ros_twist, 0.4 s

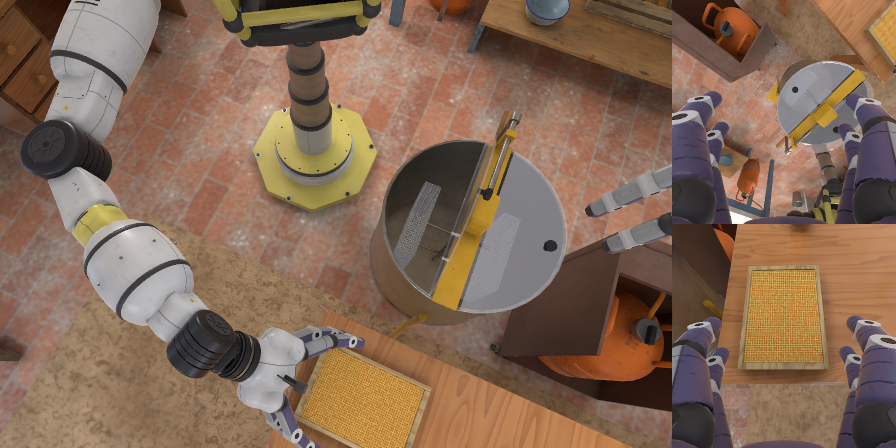R 1020 -58 854, 34 57 -74, 86 -52 0, 202, tips 29 -117 235, 29 117 234, -29 117 234, -29 -117 234. L 812 524 1233, 0 0 -100, 11 -99 0, 202, tips 29 117 235, 29 -117 235, -29 -117 235, -29 117 235. Camera 958 -29 1825, -31 4 -95, 14 99 0

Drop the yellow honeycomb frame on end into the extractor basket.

right_twist: {linear: {x: 0.002, y: 0.015, z: -0.055}, angular: {x: 0.00, y: 0.00, z: -0.01}}
right_gripper: {position: 0.202}
right_thumb: {thumb_x: 0.000, thumb_y: 0.000, thumb_z: 0.000}
right_index: {index_x: 0.000, index_y: 0.000, index_z: 0.000}
right_middle: {middle_x: 0.000, middle_y: 0.000, middle_z: 0.000}
right_ring: {ring_x: 0.000, ring_y: 0.000, ring_z: 0.000}
left_twist: {linear: {x: 0.000, y: 0.000, z: 0.000}, angular: {x: 0.00, y: 0.00, z: 0.00}}
left_gripper: {position: 0.202}
left_thumb: {thumb_x: 0.000, thumb_y: 0.000, thumb_z: 0.000}
left_index: {index_x: 0.000, index_y: 0.000, index_z: 0.000}
left_middle: {middle_x: 0.000, middle_y: 0.000, middle_z: 0.000}
left_ring: {ring_x: 0.000, ring_y: 0.000, ring_z: 0.000}
